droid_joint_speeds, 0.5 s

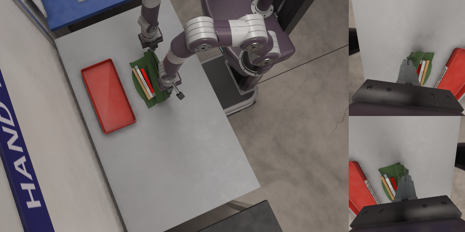R joints -14 32 29 106 -1 12 -74, 388 -105 119, 1 0 -100, -100 1 -1, 2. L joints -14 29 36 100 0 16 -76, 392 106 121, 0 0 -100, 100 0 0, 2. Torso joints 796. Base. Camera 524 512 1462, -7 -21 -98, -92 39 -1

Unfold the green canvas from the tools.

[-0.13, 0.18, 0.27, 0.16, 0.02, -0.61, 0.12, 0.94, -0.12, 0.10, 0.33, 0.15, 0.00, -0.58, 0.12, 0.95, 0.002, 0.000, 0.000, 0.000]
